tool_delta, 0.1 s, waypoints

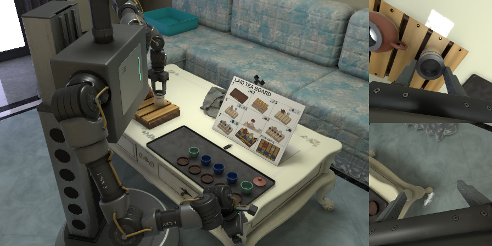R 204 957 794, 49 87 4, -8 9 -99, 110. L -140 917 1745, 0 100 0, 84 0 -54, 58. Base. Camera 1505, 0 54 84, 100 0 0

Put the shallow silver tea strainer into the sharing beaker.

R500500500500500500500 L500500506500500500496 B500500500
